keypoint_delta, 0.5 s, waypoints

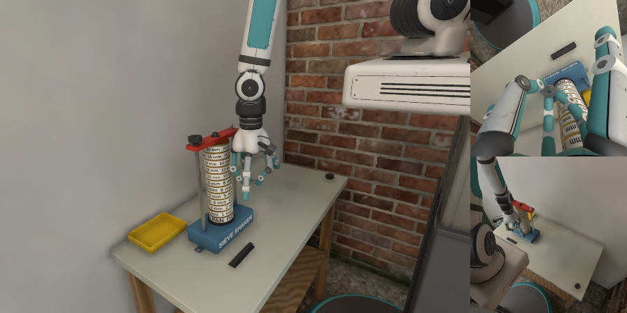R 33 329 653, 0 100 0, -87 0 50, 22, tips 0 -18 147, 102 -33 138, 11 17 146, -11 15 146, -101 -33 138. Base. Camera 543, -2 37 93, 100 4 0

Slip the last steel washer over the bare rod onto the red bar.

R494391552487499507513499493t500503499i500500500m500497498r502497499l500500500 B500500500
